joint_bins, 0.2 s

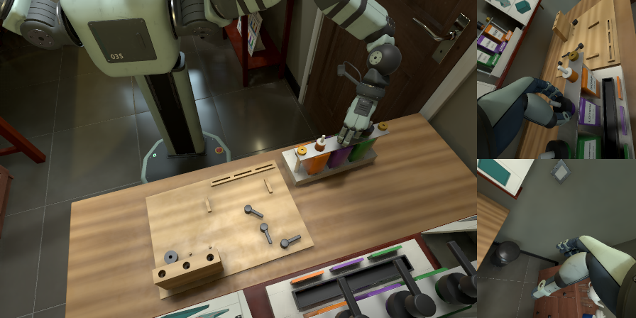R joints 169 36 41 88 78 -27 -38, 475 -328 1239, 1 1 -100, 96 -29 0, 81, tips 13 -10 103, 18 89 104, 3 90 105, -11 90 102. L joints 144 48 -57 72 -63 -37 -52, 386 577 943, -1 0 -100, -87 50 1, 29, tips 13 -18 104, 20 -59 105, 5 -60 105, -8 -34 49. Torso joints 697. Base. Camera 812 277 1536, -54 1 -84, 7 100 -3

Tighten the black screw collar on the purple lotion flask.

128 128 128 128 128 128 128 255 128 128 128 128 128 128 128 128 128 128 128 128 108 165 192 68 115 49 116 43 128 128 128 128 128 128 128 128 128 128 128 128 128 128 128 128
